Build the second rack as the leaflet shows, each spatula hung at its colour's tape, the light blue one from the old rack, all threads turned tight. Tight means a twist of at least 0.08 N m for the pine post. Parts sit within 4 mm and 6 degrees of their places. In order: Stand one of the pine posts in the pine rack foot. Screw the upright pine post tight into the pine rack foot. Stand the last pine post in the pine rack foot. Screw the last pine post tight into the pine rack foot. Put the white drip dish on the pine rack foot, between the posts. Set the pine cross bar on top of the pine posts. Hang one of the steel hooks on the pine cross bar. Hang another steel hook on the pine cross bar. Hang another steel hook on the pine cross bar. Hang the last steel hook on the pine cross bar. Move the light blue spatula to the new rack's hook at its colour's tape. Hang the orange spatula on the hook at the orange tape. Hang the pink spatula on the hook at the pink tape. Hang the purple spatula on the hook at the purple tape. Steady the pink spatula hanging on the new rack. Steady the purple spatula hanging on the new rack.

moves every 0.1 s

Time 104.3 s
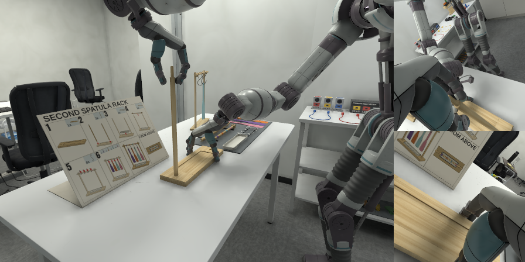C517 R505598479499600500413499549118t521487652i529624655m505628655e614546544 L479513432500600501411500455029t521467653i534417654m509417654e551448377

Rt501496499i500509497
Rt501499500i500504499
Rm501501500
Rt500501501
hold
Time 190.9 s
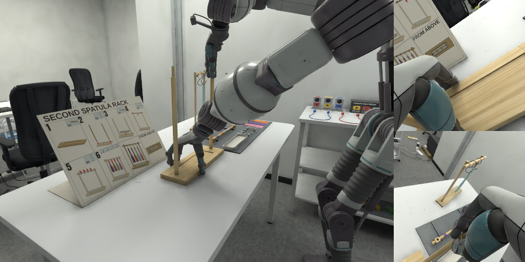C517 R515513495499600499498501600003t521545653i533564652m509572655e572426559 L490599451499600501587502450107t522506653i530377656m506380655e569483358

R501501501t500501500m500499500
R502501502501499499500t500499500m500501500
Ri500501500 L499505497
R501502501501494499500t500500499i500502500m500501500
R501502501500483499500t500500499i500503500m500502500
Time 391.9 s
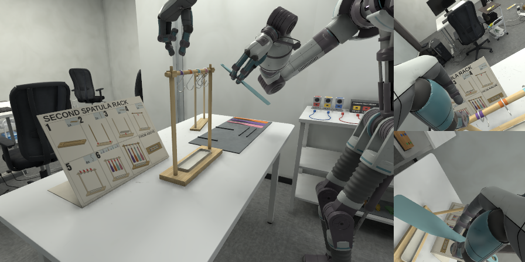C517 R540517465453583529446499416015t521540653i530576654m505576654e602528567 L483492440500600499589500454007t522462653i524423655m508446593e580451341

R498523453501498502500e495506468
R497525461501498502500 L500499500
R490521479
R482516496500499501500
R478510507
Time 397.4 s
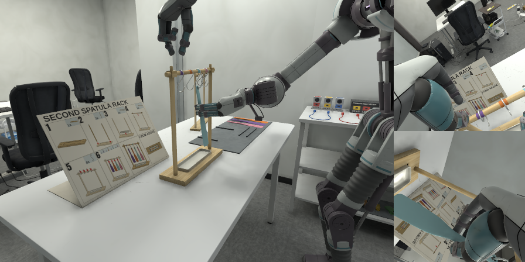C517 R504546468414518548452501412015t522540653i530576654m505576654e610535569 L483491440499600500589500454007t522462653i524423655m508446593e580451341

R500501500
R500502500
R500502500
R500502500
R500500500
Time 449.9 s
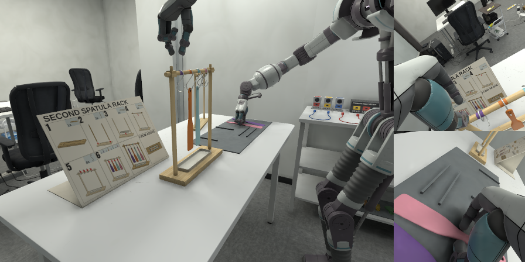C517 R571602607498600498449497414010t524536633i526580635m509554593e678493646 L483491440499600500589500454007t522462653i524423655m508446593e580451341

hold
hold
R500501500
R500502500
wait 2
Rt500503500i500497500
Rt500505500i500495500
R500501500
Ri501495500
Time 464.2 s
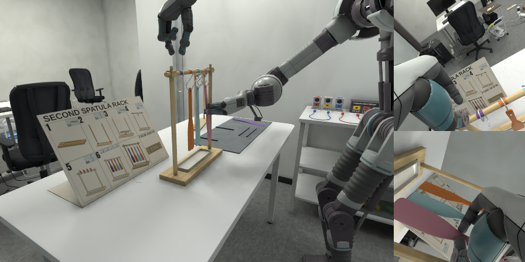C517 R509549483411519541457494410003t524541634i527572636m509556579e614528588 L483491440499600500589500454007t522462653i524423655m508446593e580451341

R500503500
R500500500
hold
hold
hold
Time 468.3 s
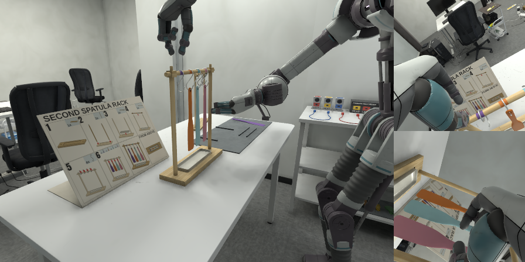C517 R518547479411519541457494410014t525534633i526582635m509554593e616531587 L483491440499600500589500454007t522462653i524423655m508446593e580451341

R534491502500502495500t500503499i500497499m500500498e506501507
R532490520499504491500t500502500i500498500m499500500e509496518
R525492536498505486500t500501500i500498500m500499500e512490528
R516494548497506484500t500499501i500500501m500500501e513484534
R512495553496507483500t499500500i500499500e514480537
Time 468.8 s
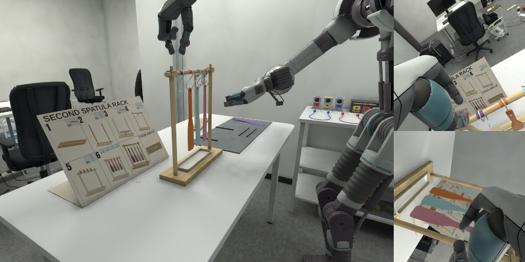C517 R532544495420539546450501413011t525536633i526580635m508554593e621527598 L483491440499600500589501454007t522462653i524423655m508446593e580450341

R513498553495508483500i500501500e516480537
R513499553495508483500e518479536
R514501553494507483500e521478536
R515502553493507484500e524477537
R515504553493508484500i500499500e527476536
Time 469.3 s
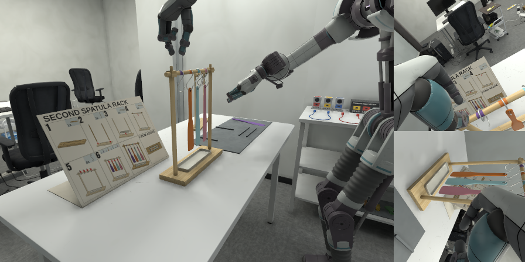C517 R540545523442565549441508420011t524536633i526581635m508554593e632516618 L483491440499600500589500454007t522462653i524423655m508446593e580451341

R515506552492507484500e530475534
R515508551491507485500e534474534
R517511551491506486500e538475533
R517511551491505488500e540473531
R518513551491505489500e542473528
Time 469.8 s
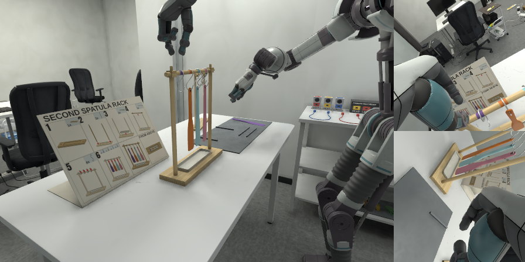C517 R550552550465584542435511425011t524536633i526580635m508554593e651502636 L483491440499600500589500454007t522462653i524423655m508446593e580451341

R518515550491504489500e542472524
R518516549491503490500e541472521
R518517549491503491500e540472518
R518519549490503491500
R518517549490502492500
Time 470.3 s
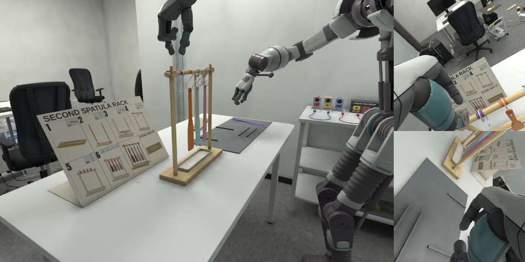C517 R561561576483595528433509426011t524536633i526580635m508554593e673487647 L483491440499600500589501454007t522462653i524423655m508446593e580450341

R519520548491501493500
R519521547491501494500
R519520547491500494500
R519520548491500495500
R518521548491500495500
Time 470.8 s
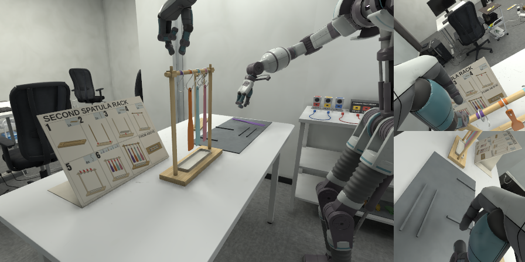C517 R572572601493599512433504426011t524536633i526580635m508554593e689477651 L483491440499600500589500454007t522462653i524423655m508446593e580450341

R519521547491499495500
R519522546492498496500
R518525543493498498500
R513529532495499499500e500507499
R508533520497499499500e494511498
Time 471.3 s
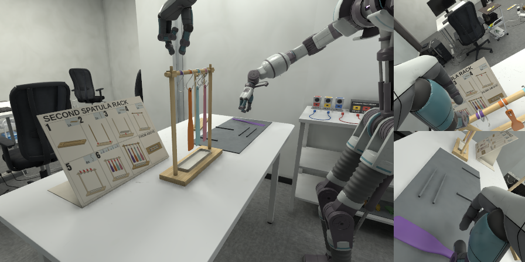C517 R581586622498600498435497424011t524536633i526580635m508554593e694477651 L483491440499600500589500454007t522462653i524423655m508446593e580451341

R503532508
R500525502
R501515499
hold
hold
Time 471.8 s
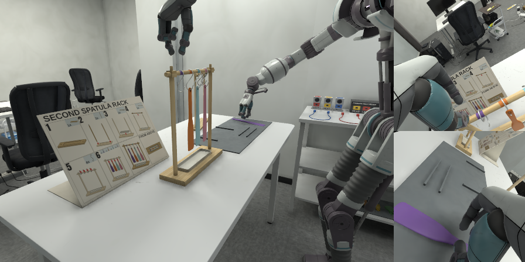C517 R581595623498600498436497423011t524536633i526580635m508554593e691483650 L483491440499600500589500454007t522462653i524423655m508446593e580451341

hold
R500501500
R500502501
R500504500
R500505500
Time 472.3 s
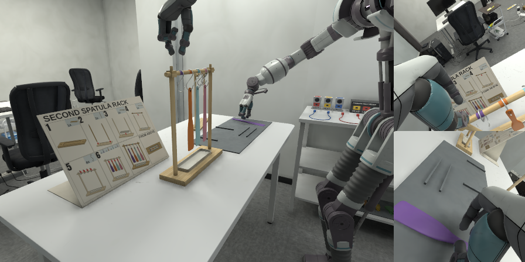C517 R581596623498600498436497423011t524536633i526580635m508554593e691483649 L483491440499600500589500454007t522462653i524423655m508446593e580451341

R501505500
R501505500
R500506500500501500500
R500506500
R500505500
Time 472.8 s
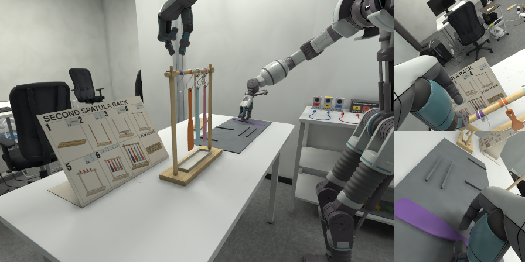C517 R582599624498600498435497424011t524536633i526580635m508554593e690485649 L483491440499600500589500454007t522462653i524423655m508446593e580451341

R500505500
R500505500
R500505500
R500505500
R500505500
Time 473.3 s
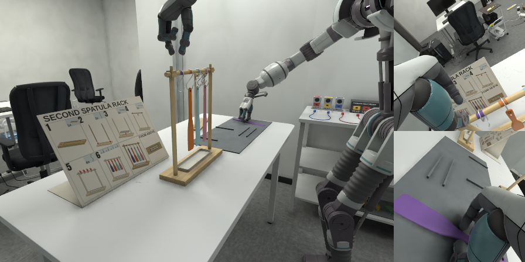C517 R582602623498600498435497424011t524536633i526580635m508554593e690486649 L483491440499600500589500454007t522462653i524423655m508446593e580451341

R500505500
R500500500
Ri500501501
hold
hold
hold
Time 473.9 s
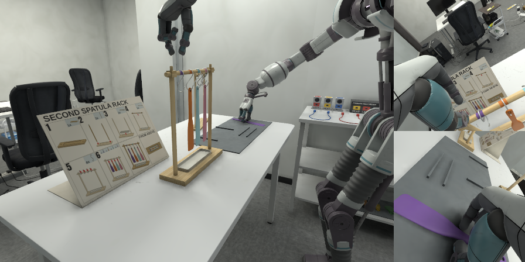C517 R582602623498600498435497424011t524536633i526580635m508554593e690487648 L483491440499600500589500454007t522462653i524423655m508446593e580451341

hold
R500501501
R500502501i499501500
hold
Ri499501501
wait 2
Rt500503501i500497501
Rt500504501i500496501
Ri500495500
Rt501503500i501495500
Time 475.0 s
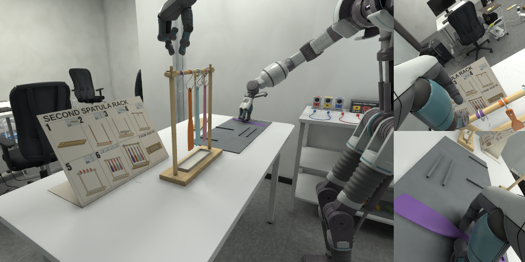C517 R581602623498600498435497424006t524540634i526577635m508554593e689487648 L483491440499600500589500454007t522462653i524423655m508446593e580451341

R500501501i500495500
R500501500t500498500i500500501
Rt500500499i500499499m500500499
Rt500502498i500498498m500499496
Rt501504499i501496499
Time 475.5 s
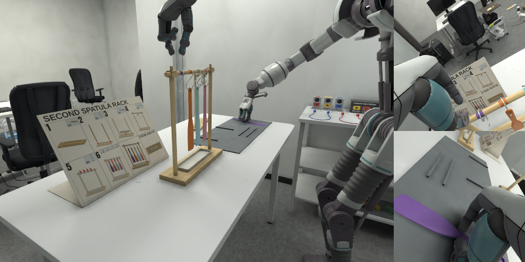C517 R582602624498600498435497424003t524540632i527573634m508554590e689487648 L483491440499600500589500454007t522462653i524423655m508446593e580451341

Rt500503499m500500496
Rm500500496
Rt500503499m500500496
Ri500498499m500500496
Rm500500496
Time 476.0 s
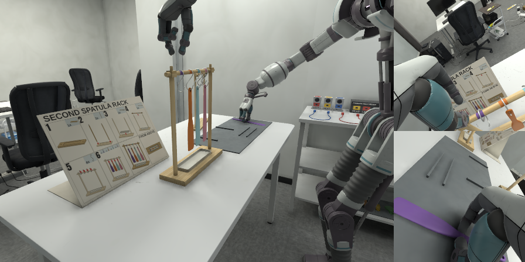C517 R582602624498600498435497424000t524542632i527571634m508554584e689487648 L483491440499600500589500454007t522462653i524423655m508446593e580451341

Ri500497499m500501497
Rm500501498
hold
Rt500503499
hold
Rt501503499
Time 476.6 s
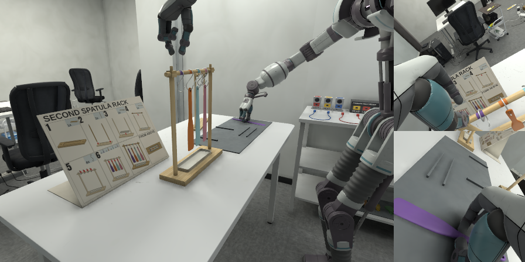C517 R582602624498600498435497424000t524542633i527571635m508555581e689487648 L483491440499600500589500454007t522462653i524423655m508446593e580451341

hold
hold
R500500500t501505498i501496498
R500499500t501507498i501494498m500501499
R500498500m500501498
R500497500t501507497i501493497
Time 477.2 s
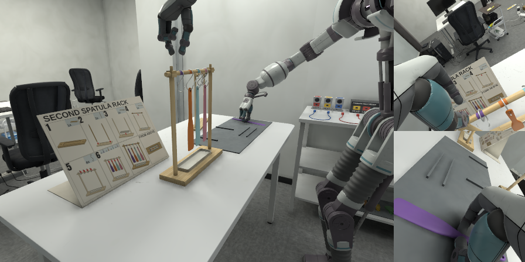C517 R582602624498600498435497424000t524543633i527571635m508556580e690487648 L483491440499600500589500454007t522462653i524423655m508446593e580451341

R500496500t501507497
R500494500m500500499
R500493500
R500492500
R500493500
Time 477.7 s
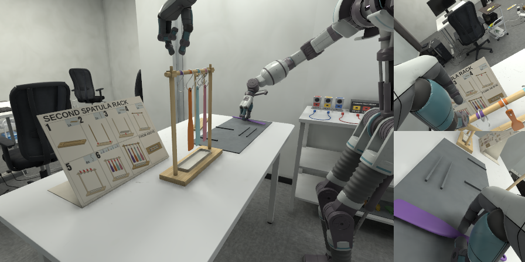C517 R582598624498600498435497424000t524543633i527571635m509556579e691485649 L483491440499600500589500454007t522462653i524423655m508446593e580451341

R500495500
hold
R500499500
hold
hold
R500490500 L498498485t499502500i499497500
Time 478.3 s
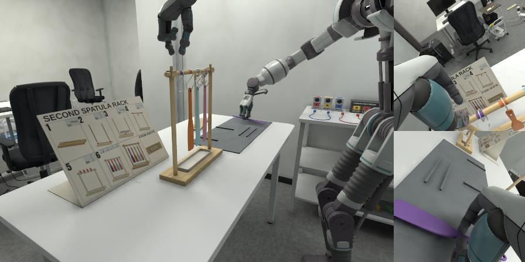C517 R582597624498600498435497424000t524543633i527571635m509556579e691484649 L483491440499600499589500454007t522462653i524423655m508446593e580451341

R500479498 L495495468t499506500i499494500
R498468492 L493493454t500509500i499491500
R496466483501499501500 L492494448t500510500i499490500
R492472469502499502500 L491494446t500511500i498489500
R488482456502499503500 L491493449t500511500i499489500
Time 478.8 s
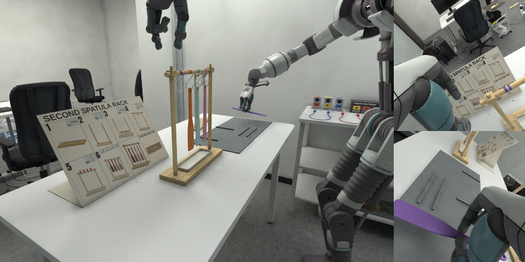C517 R579582614496600500436498423000t524543633i527571635m509556579e694477651 L479487414499600500589500454028t521475653i522408655m508446593e590450333

R486488450501499503500e489502500 L492495460t500511500i499489500
R485487451501499503500 L494495471t500510500i500490500
R485486451501499503500 L497498485t500507500
R487487450501498504500 L499500495
R486486450502498504500
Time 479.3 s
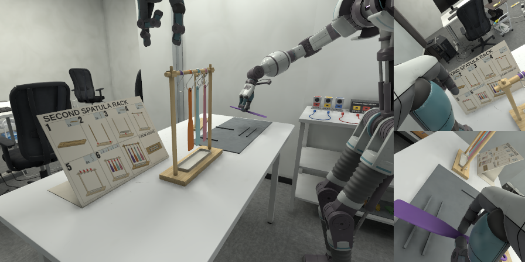C517 R571575587490599503438496422000t524543633i527571635m509556579e687481650 L477486403500600500589500454045t521487653i522397655m508446593e595450330

R486486450502499504500
R486486449501499504500
R486486450501499504500e475516494
R486486450502499503500e472518492 Le501497499
R486486450502499503500e471521489
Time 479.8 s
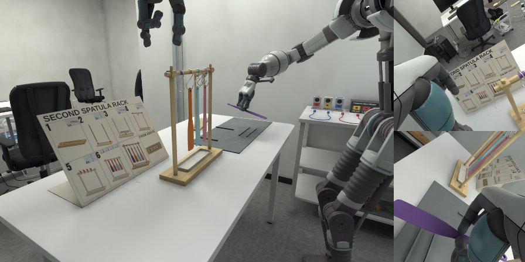C517 R563567560483598507440495420000t524543633i527571635m509556579e674490647 L477486404500600499589500454046t521487653i522397655m508446593e594450330

R486486450501499504500 L500498500
R487488450501498504500
R487487450502498504500
R486485450502499504500
R486486450502499504500
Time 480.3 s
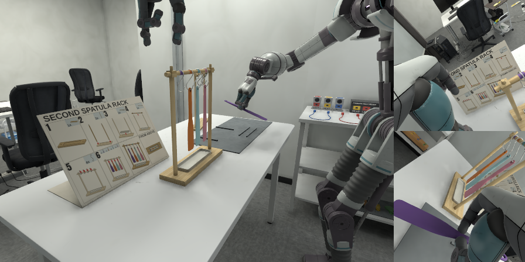C517 R555560533476597509442494419000t524543633i527571635m509556579e657503638 L477486404499600499589500454046t521487653i522397655m508446593e595449330

R486487450502499504500e460522474
R486487450502499504500
R487486450502499504500
R486486450502499504500
R486486450502499504500
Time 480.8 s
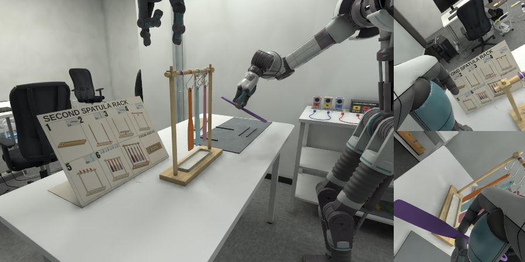C517 R547552506470594513444493418000t524543633i527571635m509556579e635515621 L477486404499600499589500454046t521487653i522397655m508446593e595449330

R486487450502499504500
R486487450502498504500e460509461
R487486450502498504500e460505460
R487486450502499504500e463505457
R487486450502499504500e465504455
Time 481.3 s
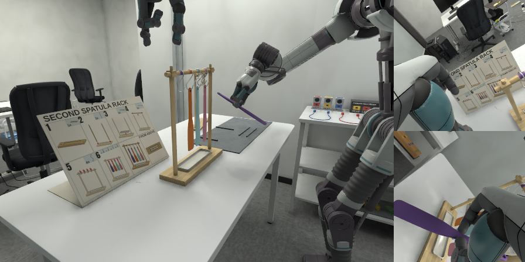C517 R539545479463592516446493416000t524543633i527571635m509556579e614520599 L477486404499600499589500454046t521487653i522397655m508446593e595449330

R486487450502499504500e467502454
R486487450501499504500t502507498i502492496e469500454
R486486450501499504500
R487486450502499504500
R487487451502499504500
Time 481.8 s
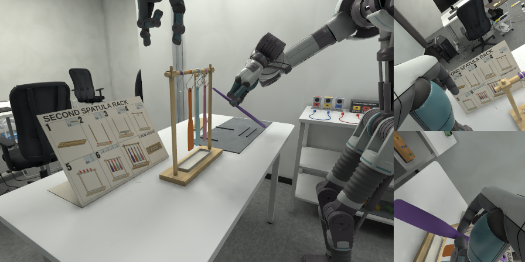C517 R531538451457588518448492415000t525543634i528571635m509556579e597519573 L477486404499600499589500454046t521487653i522397655m508446593e595449330

R486486451502499504500
R486487451502499504500e478488453
R486487452501498504500e478483457
R485489457501498504500e475469467
R481494474e476463483
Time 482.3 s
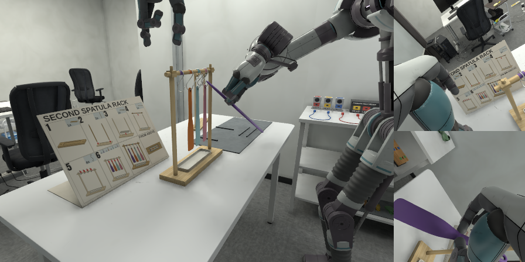C517 R523531426451585521450492414001t525542634i528570635m509556579e584510549 L477486403499600499589500454046t521487653i522397655m508446593e595449330

R476498492e481464498
R477503506e487471509
R480503511e490474512
R488502508e494484509
R496501503500500500500
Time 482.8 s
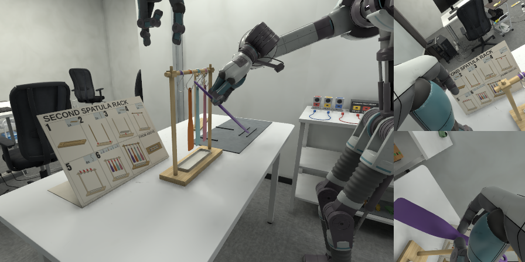C517 R514532428451585520450492414001t525542635i528570635m509556579e577495551 L477486404500600499589500454046t521487653i522397655m508446593e595449330

hold
R500499500
hold
hold
R500500501 L500500501
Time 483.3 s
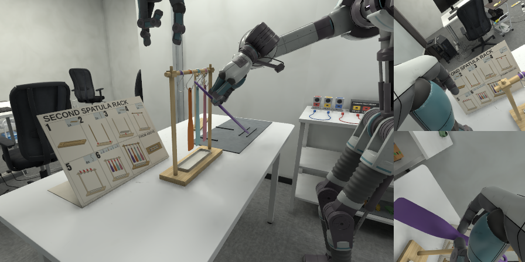C517 R514532428451584521450492414001t525541635i528570635m509556579e577495551 L477486404499600499589500454046t521487653i522397655m508446593e595449330

R500500501t501509495 L500500501
hold
hold
R499500500504503498500
R497500501508505495500
R495499500509507493500
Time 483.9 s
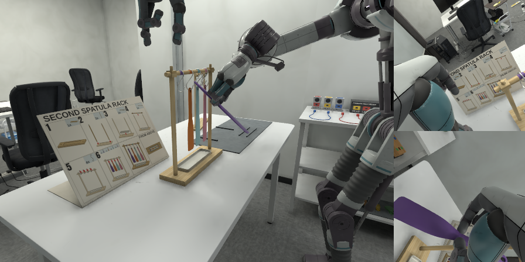C517 R513532429454585527447499415002t525541635i528570635m509556579e576493548 L477486404499600499589500454046t521487653i522397655m508446593e595449330

R495500499509507493500
R495500500510507493500 L500501500
R495499501510508493500
R495500500510508493500
R495500500510507494500
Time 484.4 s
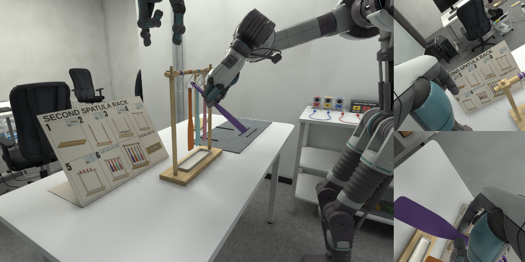C517 R511533430471583548437521426002t525541635i528570635m509556579e572486534 L477486404499600499589500454046t521487653i522397655m508446593e595449330

R495499500510507494500t501510495i500493497
R495500500510507493500
R495500500509507494500
R496500500507506495500
R498499500504503497500
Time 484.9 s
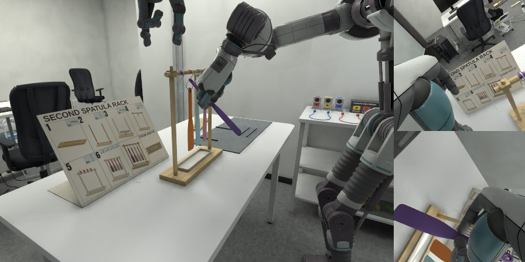C517 R509532431488576564432540439000t525543634i527569635m509556579e572481519 L477486404499600499589500454046t521487653i522397655m508446593e595449330

hold
hold
hold
R499500501498499501500e498495507
R499500501495498501500e497492513
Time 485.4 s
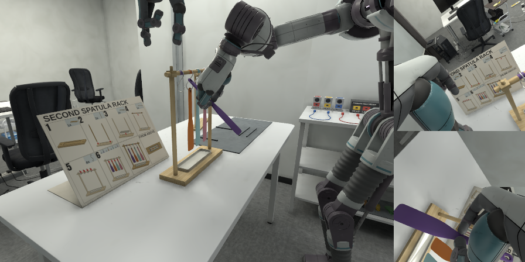C517 R509532431488576564432540439000t525543634i527570635m509556579e572480519 L477486404499600499589500454046t521487653i522397655m508446593e595449330

R498499502494497500500e497493516
R499499502494497500500e497496516
R499500502494497500500
R498499501494497500500
R498499501494498500500
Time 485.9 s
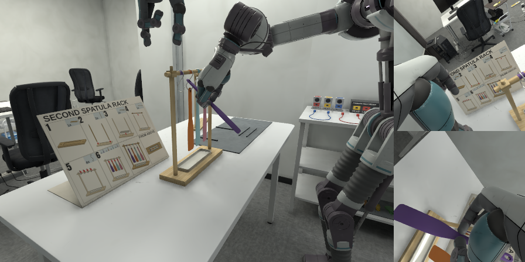C517 R508532432484582555435533431000t525543634i527569635m509556579e570479527 L477486404499600499589500454046t521487653i522397655m508446593e595449330

R499499502494498500500
R499499502493497500500e500500516
R498499502493497500500e499495517
R498499502494497500500e499494516
R498501503495498500500e499496515
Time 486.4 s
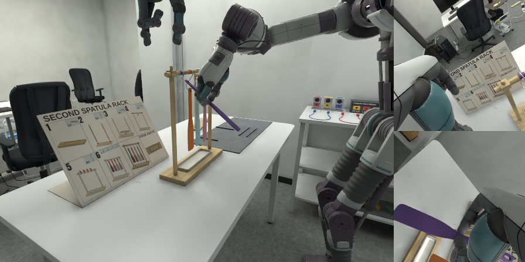C517 R507532432481588544439524425000t525543634i527570635m509556579e570478535 L477486404499600499589500454046t521487653i522397655m508446593e595449330

R497501503496499501500
R496502502498499501500
R496502503
R496502502
R497501501
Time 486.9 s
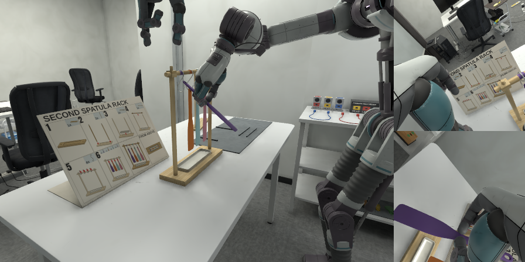C517 R505533434480589541440521423000t525543634i527570635m509556579e570478539 L477486404499600499589500454046t521487653i522397655m508446593e595449330

R499500500500500501500
hold
hold
hold
hold
hold
